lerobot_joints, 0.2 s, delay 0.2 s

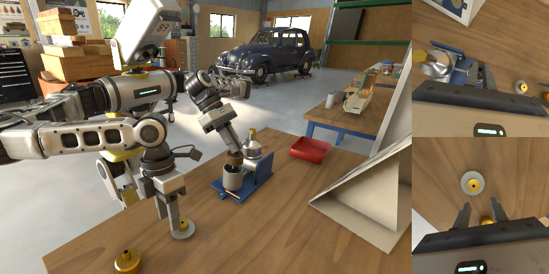R joints 92 48 -88 96 -98 88 -34, 510 -241 945, 18 -4 -98, 97 -14 19, 44. L joints 89 13 -76 99 -129 101 82, 515 4 1032, 64 5 -77, 8 -100 0, 13. Torso joints 372. Base. Camera 806 -445 1317, -60 67 -43, 74 67 0
{"right_j1.pos": 91.6, "right_j2.pos": 48.2, "right_j3.pos": -87.6, "right_j4.pos": 95.8, "right_j5.pos": -98.0, "right_j6.pos": 88.1, "right_j7.pos": -34.2, "right_grip.pos": 40, "left_j1.pos": 89.1, "left_j2.pos": 13.2, "left_j3.pos": -76.4, "left_j4.pos": 99.4, "left_j5.pos": -129.3, "left_j6.pos": 100.8, "left_j7.pos": 82.3, "left_grip.pos": 12, "t1.pos": 372.0, "forward.pos": 0.0, "left.pos": 0.0, "turn_left.pos": 0.0}

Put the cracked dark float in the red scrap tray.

{"right_j1.pos": 90.7, "right_j2.pos": 59.1, "right_j3.pos": -85.5, "right_j4.pos": 108.5, "right_j5.pos": -108.2, "right_j6.pos": 84.2, "right_j7.pos": 8.5, "right_grip.pos": 37, "left_j1.pos": 93.9, "left_j2.pos": 18.1, "left_j3.pos": -74.7, "left_j4.pos": 92.4, "left_j5.pos": -125.0, "left_j6.pos": 97.8, "left_j7.pos": 73.8, "left_grip.pos": 0, "t1.pos": 370.9, "forward.pos": 0.0, "left.pos": 0.0, "turn_left.pos": 0.0}
